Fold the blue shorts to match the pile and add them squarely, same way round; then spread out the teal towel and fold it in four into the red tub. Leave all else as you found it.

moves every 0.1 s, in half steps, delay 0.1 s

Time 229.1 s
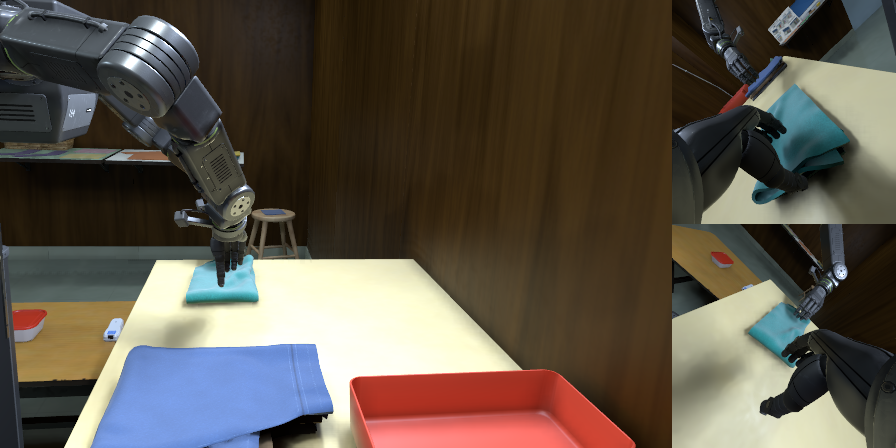C513 R448588507499600503483497598064t512501605i518578605m503578605r489578602l477577591e440497429 L434604585504598480484521596064t512499605i517423605m503422605r489423603l477421590e370528636

R494504524503500500500i500499500m500499500r500499500 L498494504t500501500i500499500r500499500
R488510547506500500500i500498500r500498500l499501500 L496488511i500498500m500499500r500498500
R484516567507500502500t501505500i500496500m500498500 L497480518
R482518571508500501500t500502500i500498500m500498500 L494474524i500499500
R484520570508500501500t500505500i500497500r500499500 L491466526500496500500
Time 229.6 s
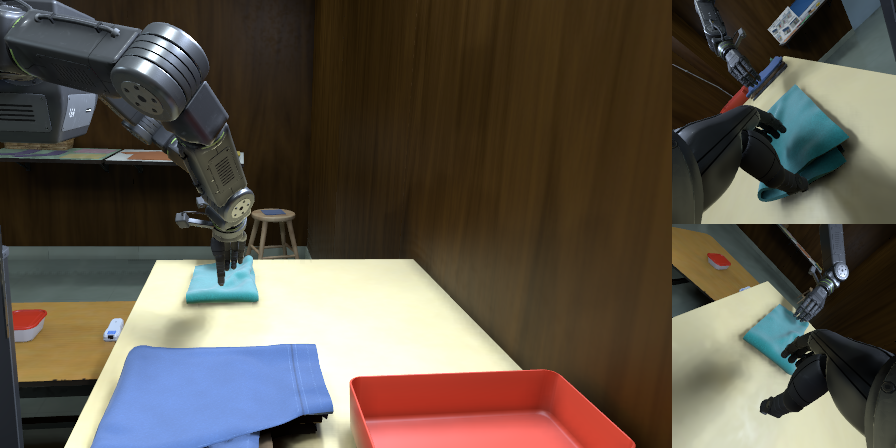C513 R446590516498600506483494598059t513504605i518575605m503576605r489577602l477577591e444499436 L433601587504598480484521596066t512500604i517421605m503422605r489421603l477421590e369527637

R484520564510500502500t500510500i500494500m500496500r500498500l500499500 L487458525500494500500
R485522558510500502500t500501500i500499500m500498500 L484450527500490500500
R485522553510500502500t500499500m500498500r500498500l500498501 L482442529500490500500
R487524549510500499500 L481436530500490500500
R488524545510500499500t500499500i500501500m500499500r500498500 L481436530500490500500
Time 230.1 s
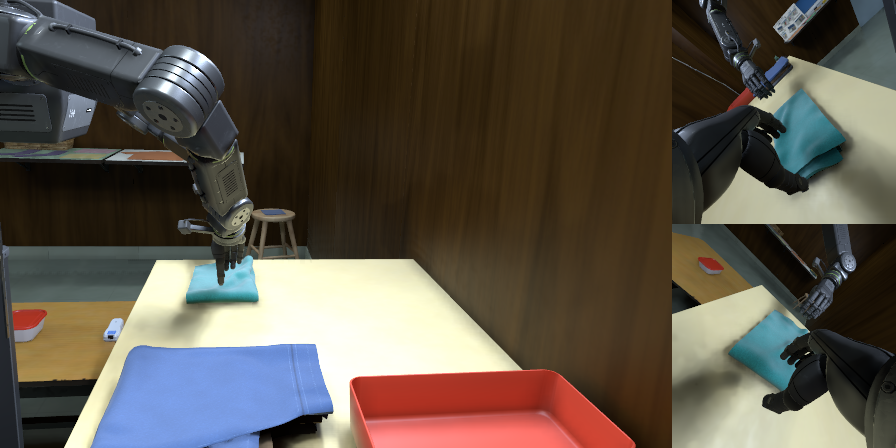C513 R443595528497599511483488598055t512506605i518573605m503574605r490574602l476576591e446505445 L431592593505598480478520595066t512500604i517421605m503421605r489421603l477421590e364519642

R489526539 L478436530498484501500
R490526535t500499500i500499500l500499500 L477436528498476501500
R491528532t500504500i500496500m500499500 L475436527498472501500
R492528528t500499500i500499500m500500501r500499500l500499500 L473436526500470500500
R491530523t500505500i500497500m500499500 L471436525500468500500
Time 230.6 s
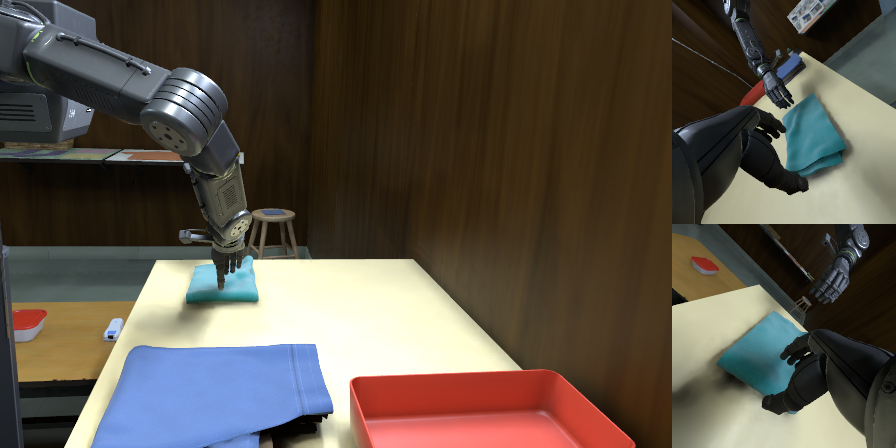C513 R442600536497599514483485597052t512507605i518571605m503573605r490573602l477574592e446512451 L427579599508598481464521591066t512500604i517421605m503421605r489421603l477421590e355506646

R494528518t500499500i500501500m500499500 L470438523500470500500
R495522512 L478454514500478500500
hold
Rt500499500
L497496500
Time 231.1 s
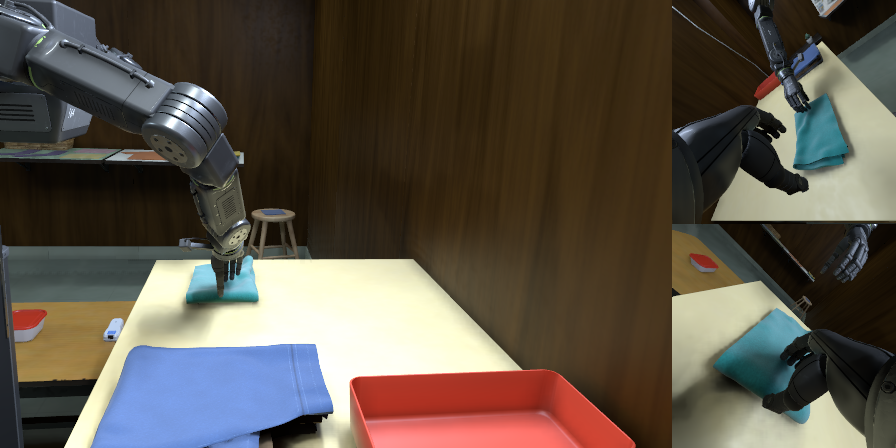C513 R441604538497599514483485597052t512507605i518572605m503572605r490572602l477574592e445516454 L423571602510598482452520585066t512500604i517421605m503421605r489421603l477421590e349494648

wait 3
R497498497
hold
R499498496 L497498497
R499498496
hold
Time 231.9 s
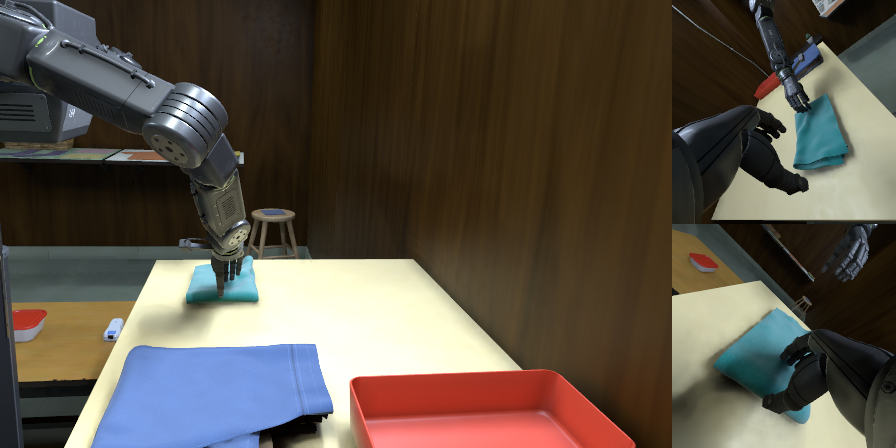C513 R441604538497599514483485597052t512507605i518572605m503572605r490572602l477574592e445516454 L423571602510598482452520585066t512500604i517421605m503421605r489421603l477421590e349494648

hold
hold
R497506497
R497516497
R500522497
R500526497
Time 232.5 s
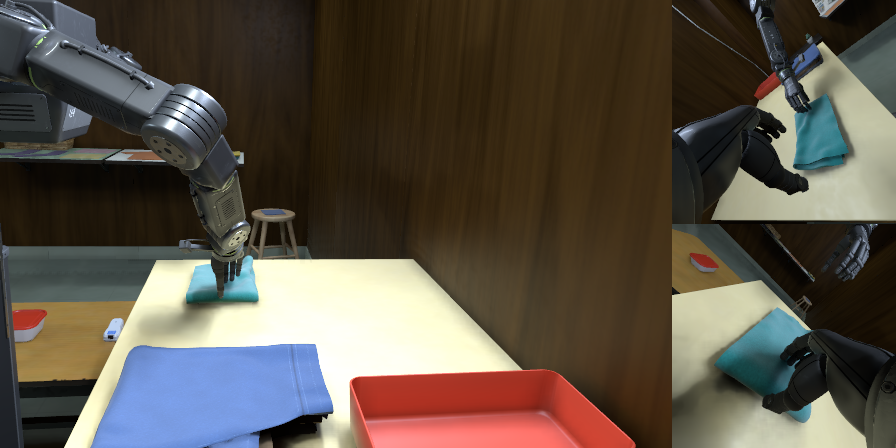C513 R441606538497599514483485597052t512507605i518572605m503572605r490572602l477574592e444518453 L423571602510598482452520585066t512500604i517421605m503421605r489421603l477421590e349494648

R500526497
R499524498
R499518498
Rt500502500i500498500m500498500r500498500l500498500
R499506498t500504500i500497500m500499500r500494500l500494500
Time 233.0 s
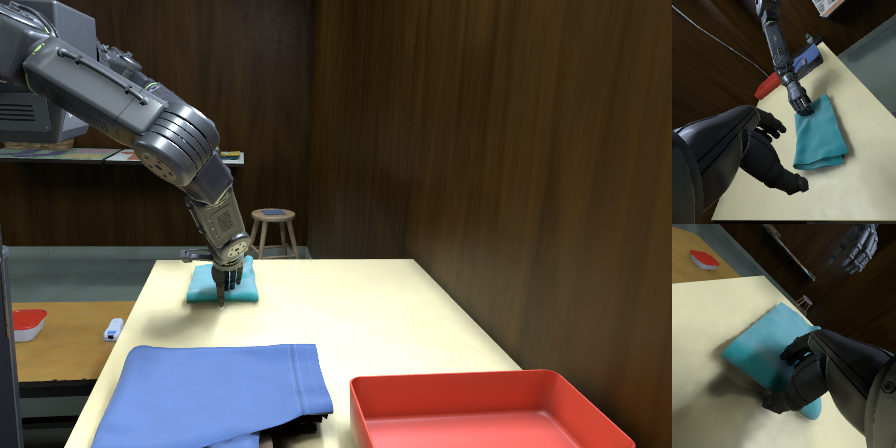C513 R441610538497599515483485597052t512507605i518571605m503572605r490572602l477574592e442523453 L423571602510598482452520585066t512500604i517421605m503421605r489421603l477421590e349494648

R498504501500500500500t501513499i500493500m500496500r500494500l500494500
R498504501503500500500t502526495i500486499m500493499r500494500
R498504501t504538487i499477496m500488498r500495500l500497500
R498506501503500500500t503533487i499476495m500486498r500493500l500494500
R498504501503500500500t501516494i499482496r500491500l500492500 L499498496
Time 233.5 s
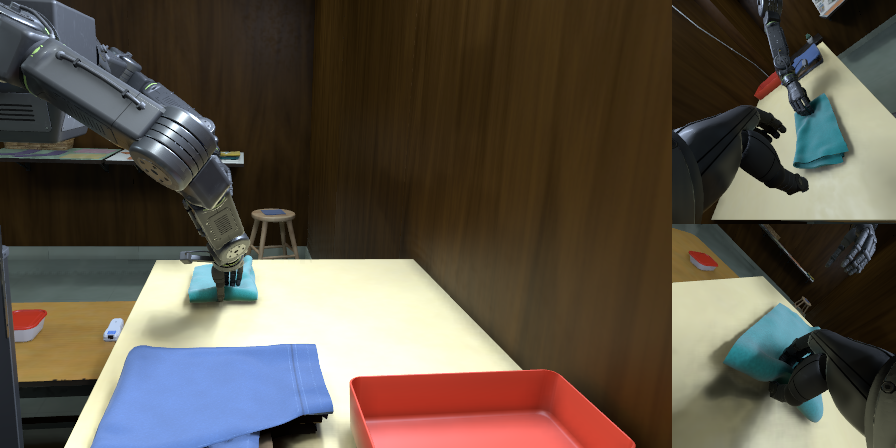C513 R441610539497599517483483597014t514535599i517560604m503564603r490565602l477567592e441524452 L423571602510598482452521585066t512500604i517421605m503421605r489421603l477421590e349494648

R498506501504500502500t500500501i500489498m500492500r500491500l500491500
R498506501504500502500t500497502i500491499m500494500r500493500l500493500
R497506503504500502500t499494503i500495499m500497500r500497500l500498500
R497506503506500500500t499490504i500500501m500500501r500501500l500502500
R497506503506500500500t499487504i500504501m500502501r500503500l500505500
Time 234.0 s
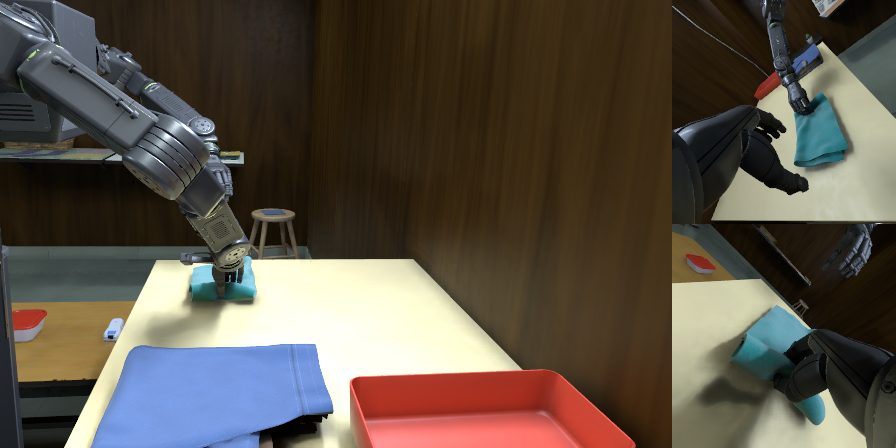C513 R441610540496598520483480596012t514532601i517555604m503557604r490556603l477557592e438528451 L423571602510598482452521585066t512500604i517421605m503421605r489421603l477421590e349494648

R497506503507500502500i501503501m500501502r500502500l500502500
R497506503508500501500t499492502
R497506505510500502500t499499501i501501501m500499502r500499500l500497500
R497506505510500502500t500506499i500500501m500501500r500495500l500494500
R497506505510500502500t501517496i500495499m500498499
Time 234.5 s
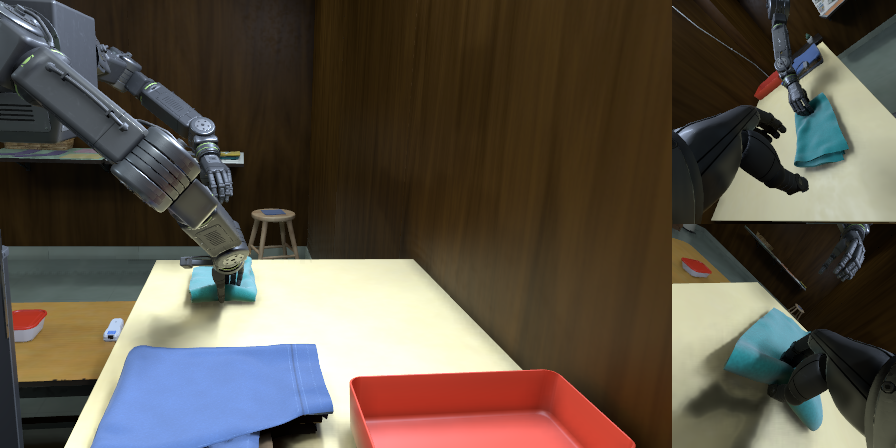C513 R441610541495597525483474595023t513520605i518555605m503556605r490557602l477559592e435533448 L423571602510598482452520585066t512500604i517421605m503421605r489421603l477421590e349494647

R497506505513500502500t503529489i499488496m500495498r500495500l500495500
R497506503513500502500t505535482i499483493m500492497
R497506503t505533481i499482492m500491497
R497506503506502500500i500481492r500498500
Rl500499500
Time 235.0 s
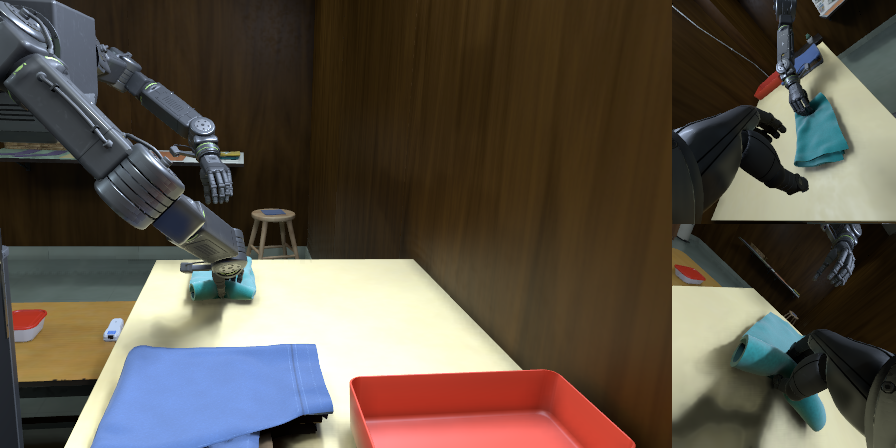C513 R441610542494594532483467593007t512534602i516552604m503554603r490552602l477553592e430538447 L423571602510598482452520585066t512500604i517421605m503421605r489421603l477421590e349494648

Rt505530482m501490497r500498500
R497506500500500500500i497481492r500497500l500498500
Rt504530481
Ri496480492m500489497
Rt504530481i498479492l500499500
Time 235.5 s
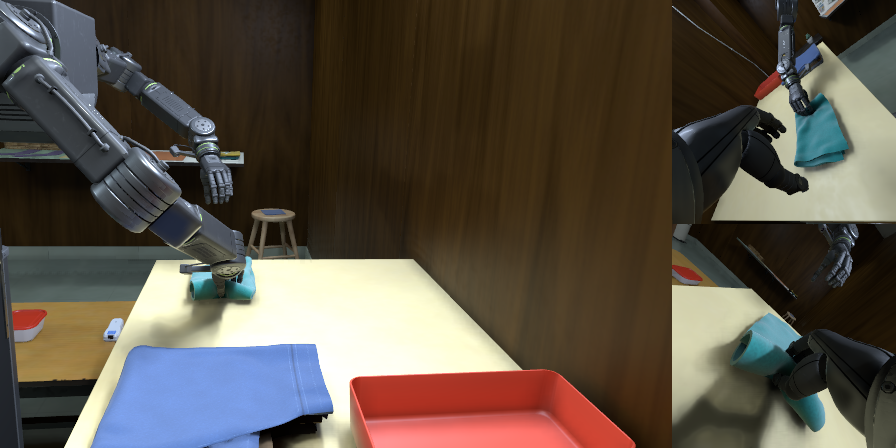C513 R441610542494594533484466593006t513535602i518553604m503554604r489551603l477551592e429538447 L423571602510598482452520585066t512500604i517421605m503421605r489421603l477421590e349494648

hold
Rt505531481i502478491r500497499l500499500
Rt504532480m501489496l500499500
hold
Rl500499500
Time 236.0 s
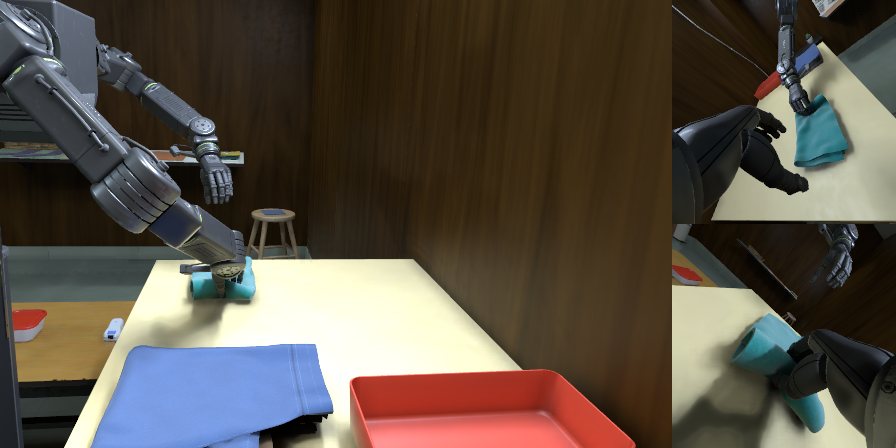C513 R441610542494594534484466593006t514535602i516553605m502553604r489550603l477550592e429538447 L423571602510598482452520585066t512500604i517421605m503421605r489421603l477421590e349494648

Ri501477491r500497500
hold
Rl500499500
R499500498497500500500i500477490m501488496r501497499
R498486501t504533479
R498472504494500500500m501488495r500497499
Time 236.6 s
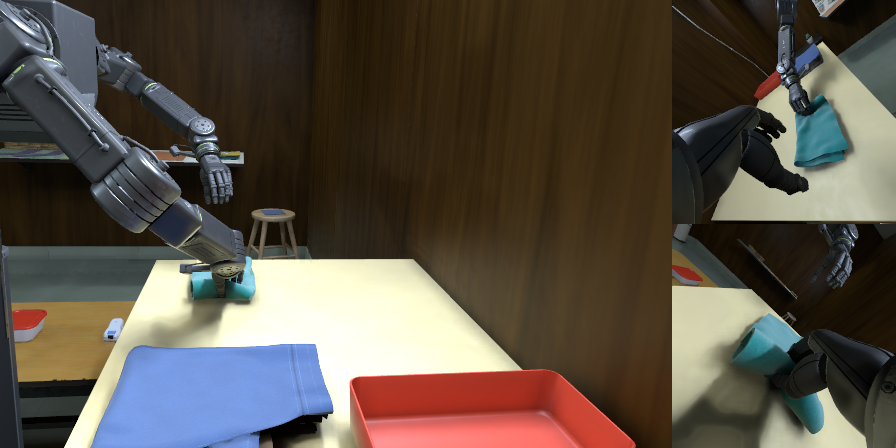C513 R441609542494594533484466593005t514534602i515552605m503552605r489549603l477548592e430538447 L423571602510598482452520585066t512500604i517421605m503421605r489421603l477421590e349494648

R499458508493500498500i501476490r500497499l500499500
R499448508492500499500r500497499
R498440510492500499500
R498434510492502499500t505534478i500475489m501488495l500499500
R498430510492502499500
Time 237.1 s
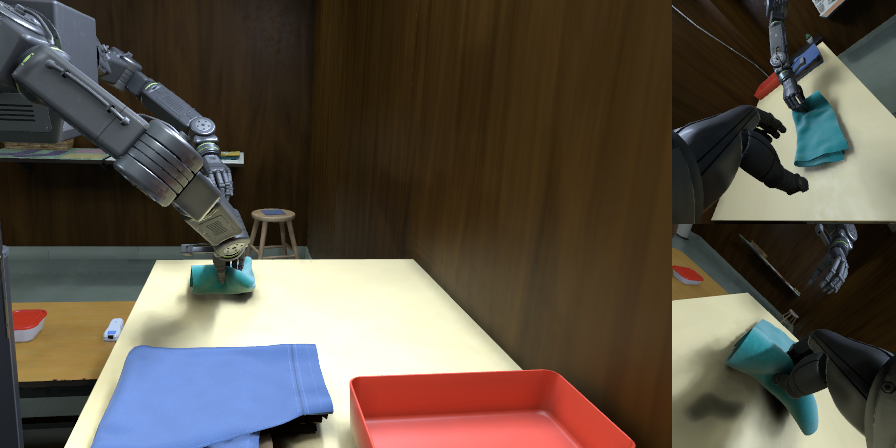C513 R441600544495596528484471594005t514534603i517552606m503551605r489547603l477547592e439525449 L423571602510598482452520585066t512500604i517421605m503421605r489421603l477421590e349494648

R501428510492502499500
R501428507492502499500r500497500
R502430506492502499500
R503430503492504499500m501488495l500499500
R503432500492506499500
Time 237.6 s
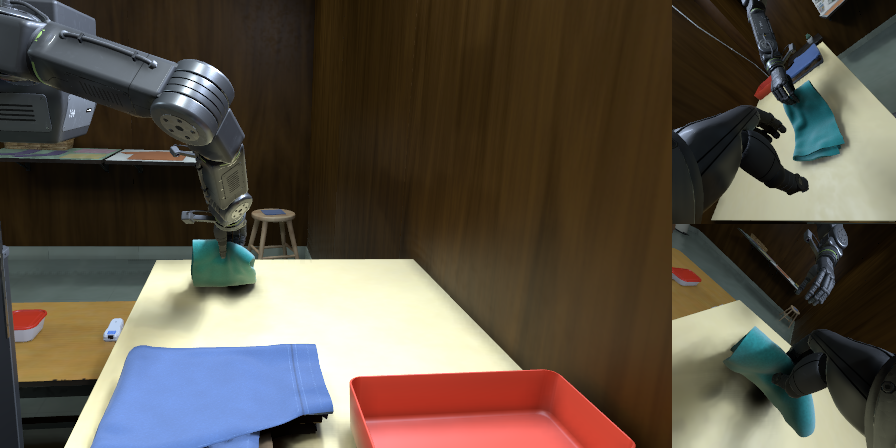C513 R441586546496597523485476596005t514534603i517552606m503551605r489546603l477547592e449503456 L423571602510598482452520585066t512500604i517421605m503421605r489421603l477421590e349494648

R504432499493508498500
R504434499493508498500
R506436498494508500500
R505436496493508501500
R506438495493508501500
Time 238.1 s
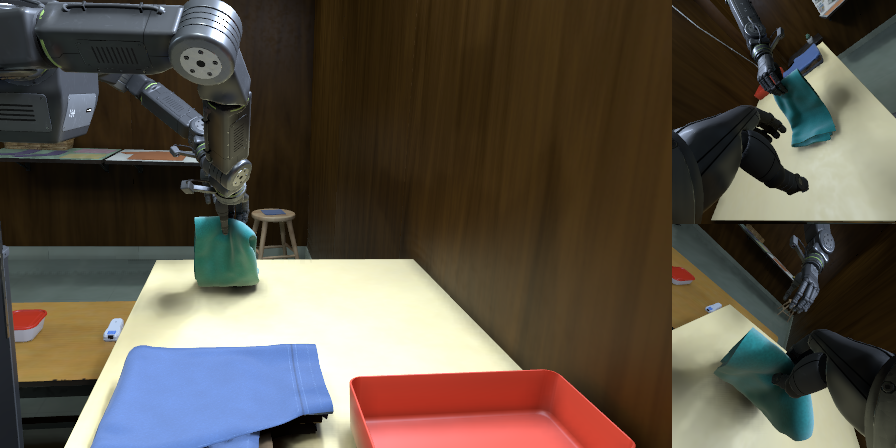C513 R443574546498598519490480598005t514534603i517552606m504551605r489546603l477546592e450483463 L423571602510598482452521585066t512500604i517421605m503421605r489421603l477421590e349494648

R503448495494506500500
R502466496496504498500
hold
hold
hold
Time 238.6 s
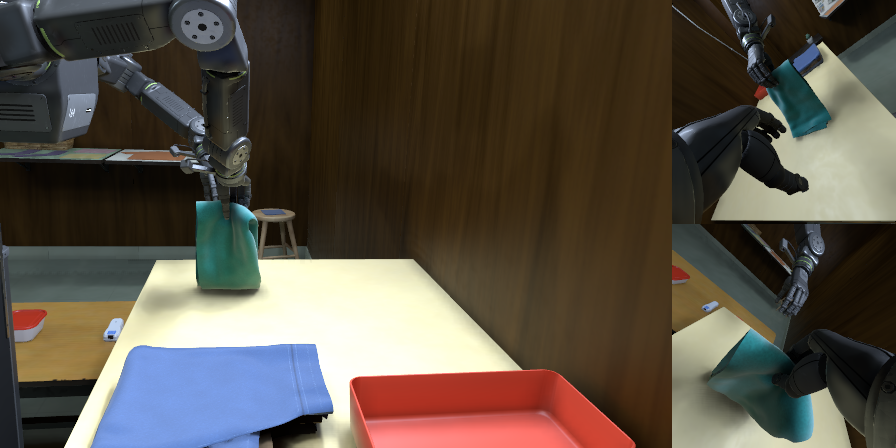C513 R443567546499599517493483598005t514534603i517552606m504551605r489546603l477546592e449474465 L423571602510598482452520585066t512500604i517421605m503421605r489421603l477421590e349494648

R499498498
hold
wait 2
R497498500
hold
hold
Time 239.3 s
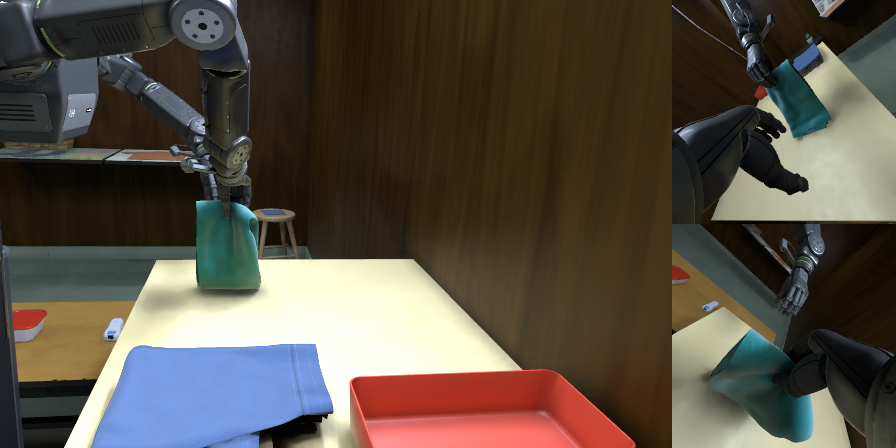C513 R443567546499599517493483598005t514534603i517552606m504551605r489546603l477546592e449474465 L423571602510598482452520585066t512500604i517421605m503421605r489421603l477421590e349494648

hold
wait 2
R505472490503510500500
R510446484503522500500
R516426476506530500500e476420484
R516422470504534499500t505535477m500488494e472418480
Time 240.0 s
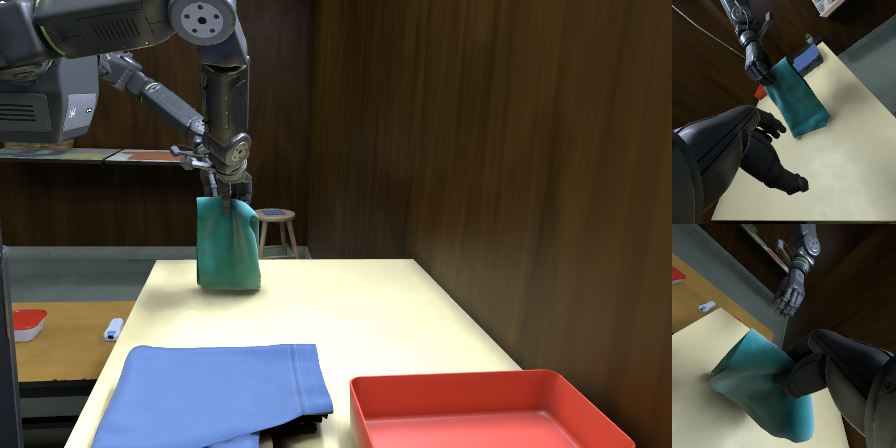C513 R445562545500598518499482598005t514534603i517552606m504551605r489546603l477546592e447466465 L423571602510598482452520585066t512500604i517421605m503421605r489421603l477421590e349494648

R518426469507534499500e471430470
R520434465506534498500e471440467
R521444460506536498500e473450465
R523450456506536498500
R523456453507538496500e476470454
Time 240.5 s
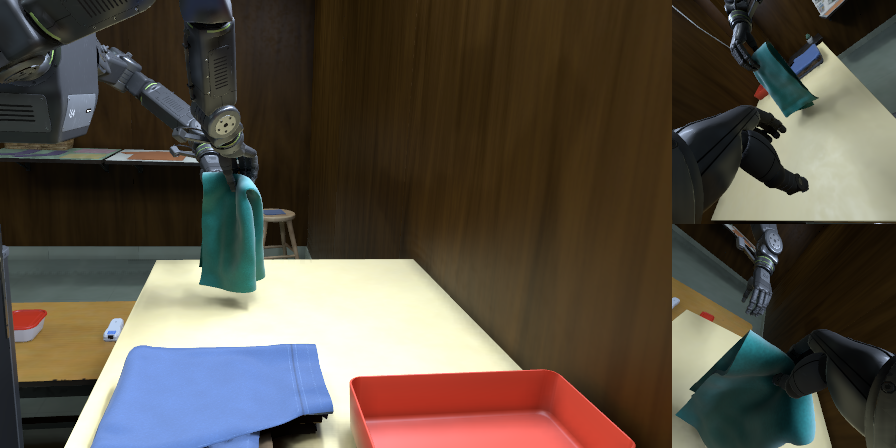C513 R449549539505597522522478595005t513534603i517552606m503551605r489546603l477546592e442454458 L423571602510598482452521585066t512500604i517421605m503421605r489421603l477421590e349494648

R525460449507538496500i500475488e480482443
R527464445507538496500e481494432
R528466441506538495500e480500428
R528468438506538495500e477506425
R529470435506538495500e476510423
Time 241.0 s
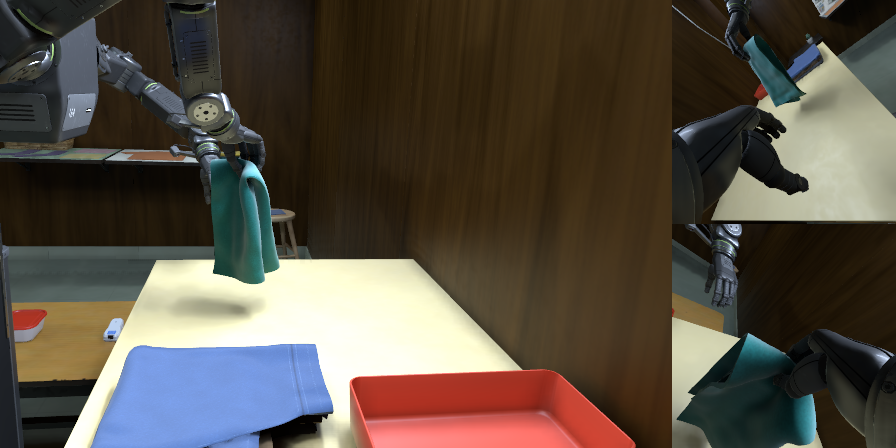C513 R455541529514596524544472585005t512534603i517552606m503551605r489547603l477546592e437453445 L423571602510598482452521585066t512500604i517421605m503421605r489421603l477421590e349494648

R529472435506538495500e475514426
R529476435507538496500e475518429
R528480438507540496500e478524435
R528482438507540496500e477530437
R528484441506538495500e479534439
